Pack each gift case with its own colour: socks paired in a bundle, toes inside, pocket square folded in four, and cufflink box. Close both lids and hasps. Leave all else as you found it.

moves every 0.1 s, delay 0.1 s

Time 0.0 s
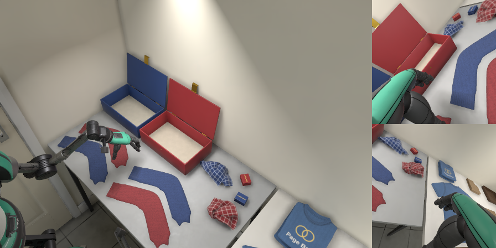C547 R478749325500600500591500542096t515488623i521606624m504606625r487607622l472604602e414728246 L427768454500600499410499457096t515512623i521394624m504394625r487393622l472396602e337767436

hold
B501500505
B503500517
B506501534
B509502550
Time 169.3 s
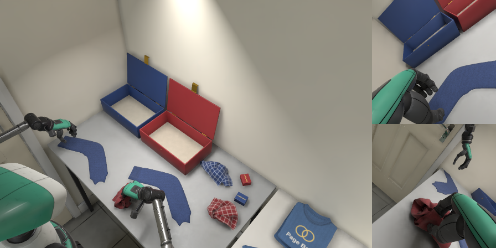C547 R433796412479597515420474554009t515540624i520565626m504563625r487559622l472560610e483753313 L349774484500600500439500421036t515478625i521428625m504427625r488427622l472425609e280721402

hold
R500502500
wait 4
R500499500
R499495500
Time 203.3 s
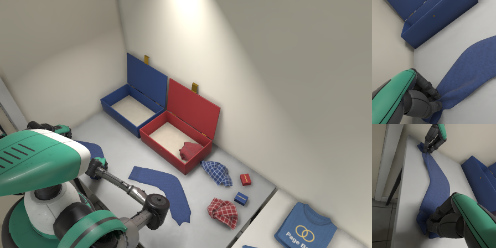C547 R389798447500600501470499595000t515541626i521548625m504551626r488547622l472549609e468752376 L337799498500600500446500416000t515465626i521449626m504450626r488453622l472452609e282728409

Rm501493497 Lt502477492m501508497
R500502500i499489495 Li498512495
R500499501t503523491 L501500499
R500496502 L502497498
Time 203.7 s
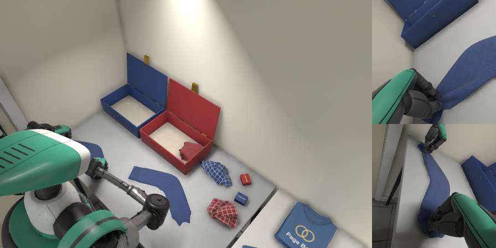C547 R389798447500600501470499595000t514542626i520549625m504551626r488547622l472549609e468752376 L337799498500600500446500416000t516464626i522450626m504451626r488453622l472452609e282728409

R500491503 L503492498i499512495
R499488503 L504488498
R500485502 L505485499
R501484503 L506484499t501478492
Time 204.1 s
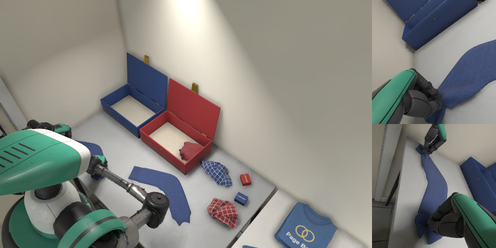C547 R389794448500600500470500595000t512544625i519550625m504550626r488547622l472549609e468751377 L338795498500600500446500416000t516463626i522449626m504451627r488453622l472452609e282727408

R502483503 L506484500e500500500
R502484503t504521492 L506484500e500502499
R503485503t502500500i502500500m500501500r500504500l501504500 L506485500
R503487503 L506487500500500501500
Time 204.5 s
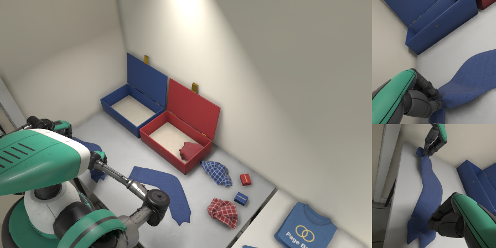C547 R390788449500600500470499595000t513544625i519551626m504550626r488547622l472549609e468748379 L340789498500600500446500416000t516463625i522449626m504451627r488453622l472452609e281727408

R503489503t502500499l500503500 L506488501
R502491503t502505498i500497499m500498499 L504491501
Rt501504498m500499499 L502495501
R501498500m500499499
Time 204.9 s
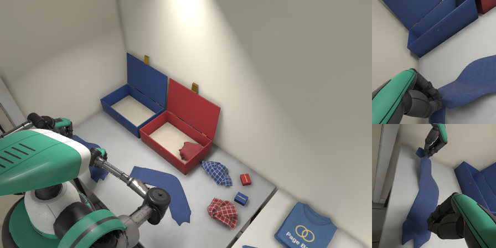C547 R391784450500600500470499595000t514542625i521551626m504551626r488551622l472553609e469747380 L342785498499600500446499416000t516463625i522449626m504451627r488453622l472452609e281726409

hold
Rt501505499
R500500500
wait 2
Rt502504499
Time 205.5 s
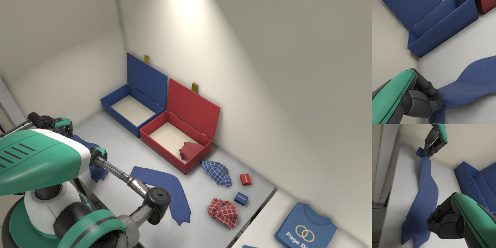C547 R391784450500600500470500595000t514542625i521551626m504551625r488551622l472553609e469747380 L342785498499600500446499416000t516463625i522449626m504451627r488453622l472452609e281726409

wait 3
Rt501503498i500498499
hold
Rt501504498
Rt501505498
R500501500t501499500i500504501m500505501r499505501l499505502
R499502500t501483502i501514502m500514502r499514501l498515502
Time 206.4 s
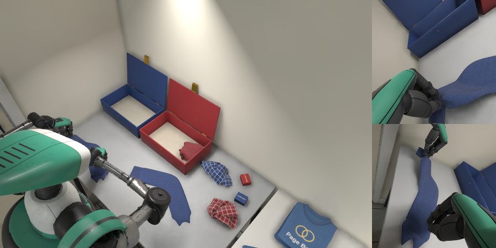C547 R391784450500600500470500595000t514542624i521551625m504551625r488551622l472553609e469747380 L342785498499600500446499416000t516463625i522449626m504451627r488453622l472452609e281726409

R499503500t501471501i500525501m500532502r500525500l499524501
R499504500500499500500t500472500i499524500m500523500r500526499l501524499
R499505500i499515499m500512498l501516499
R498506500500499500500t500493499i500509498m500506498r500509499l502509498
